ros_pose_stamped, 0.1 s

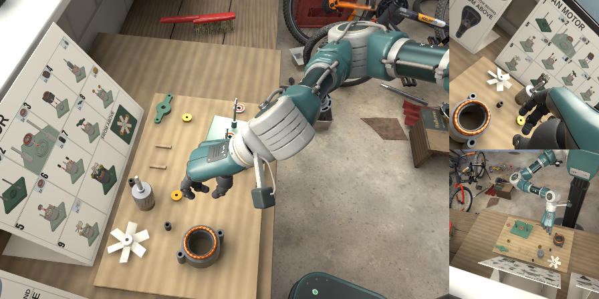R 486 9 140, -1 0 -100, 96 26 0, 18, tips 16 36 124, 24 81 125, 6 57 125, -10 40 66, -22 39 60. Camera 365 280 721, 19 -53 -83, -93 -37 3
pose: {position: {x: 0.4865, y: 0.0091, z: 0.1401}, orientation: {x: -0.607, y: -0.795, z: 0.001, w: 0.003}}
gripper: {position: 0.0176}
thumb: {thumb_x: 0.0156, thumb_y: 0.0364, thumb_z: 0.1244}
index: {index_x: 0.0235, index_y: 0.0814, index_z: 0.1255}
middle: {middle_x: 0.0063, middle_y: 0.0565, middle_z: 0.1254}
ring: {ring_x: -0.0099, ring_y: 0.0404, ring_z: 0.0660}
little: {little_x: -0.0217, little_y: 0.0394, little_z: 0.0598}

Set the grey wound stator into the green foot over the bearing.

pose: {position: {x: 0.4864, y: 0.0090, z: 0.1401}, orientation: {x: -0.607, y: -0.795, z: 0.001, w: 0.003}}
gripper: {position: 0.0109}
thumb: {thumb_x: 0.0146, thumb_y: 0.0393, thumb_z: 0.1243}
index: {index_x: 0.0235, index_y: 0.0764, index_z: 0.1255}
middle: {middle_x: 0.0063, middle_y: 0.0516, middle_z: 0.1254}
ring: {ring_x: -0.0100, ring_y: 0.0404, ring_z: 0.0662}
little: {little_x: -0.0216, little_y: 0.0394, little_z: 0.0598}
